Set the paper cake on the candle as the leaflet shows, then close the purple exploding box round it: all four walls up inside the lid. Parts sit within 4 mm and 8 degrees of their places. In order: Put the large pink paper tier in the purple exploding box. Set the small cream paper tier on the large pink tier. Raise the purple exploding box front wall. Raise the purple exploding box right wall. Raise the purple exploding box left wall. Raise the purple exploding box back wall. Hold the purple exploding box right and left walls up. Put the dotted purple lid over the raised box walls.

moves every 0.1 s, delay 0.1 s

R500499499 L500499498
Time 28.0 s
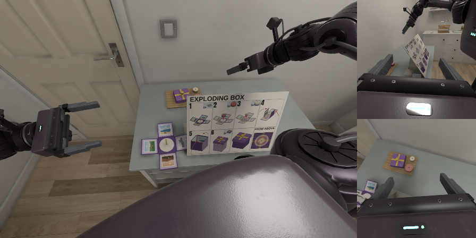C555 R563582374468573560588500547110e622536268 L447575302595507532531514406110e382583202

B500501498
L500500499 B499504494
B499507488
B499511483
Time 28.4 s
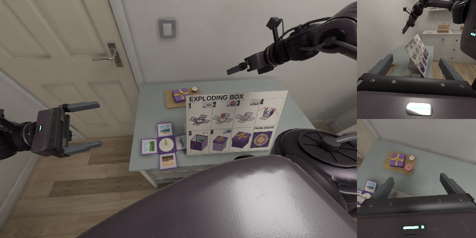C555 R562582374468573560588500547110e621536267 L446575302595507532531514406110e381583201

B498515477
B497518471
B497521465
R500499498 B497525460
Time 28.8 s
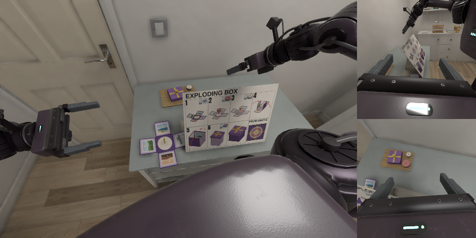C555 R562582374468573560588500547110e622536270 L446575302595507532531514406110e383583201

B496528455
B496531451
B496534446
B496536441
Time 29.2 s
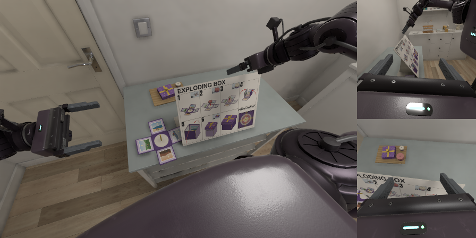C555 R562582374468573560588500547110e621536268 L446575302595507532531514406110e381583202

B496539437
B496542434
B495543431
B495545427
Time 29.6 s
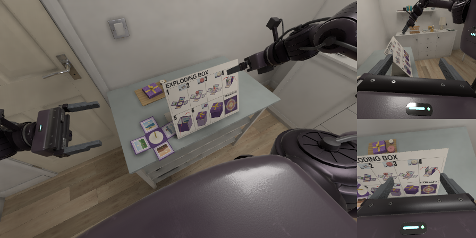C555 R562582375468573560588500547110e622536272 L446575302595507532531514406110e384583200

B496547424
B496548422
B495549421
B495551419
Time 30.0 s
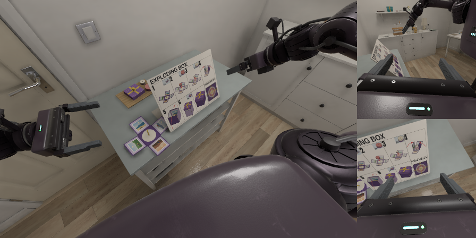C555 R562582375468573560588500547110e621536268 L446575302595507532531514406110e381583202

B495552418
B496552417
B496551417
B495551417
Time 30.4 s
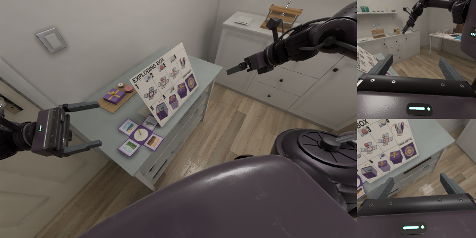C555 R562582375468573560588500547110e622536268 L446575303595507532531514406110e381583203

B495551418
B496551419
B496549421
B495548422
